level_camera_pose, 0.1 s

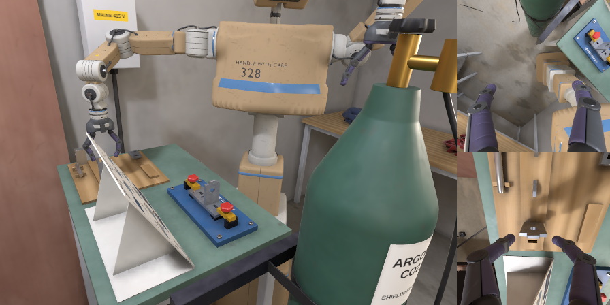R -446 438 970, 0 100 0, 82 0 57, 63, tips 0 -40 146, 0 40 146. L 390 105 770, 0 100 0, -98 0 18, 126, tips 0 75 146, 0 -74 147. Base. Camera 560, 2 39 92, 100 -4 0
R388610493500600500582500557063t500500500i500500500 L598526442500600500402500518126t500500500i500500500 B500500500

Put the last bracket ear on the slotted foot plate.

R388613492500600500582500557063t500499500
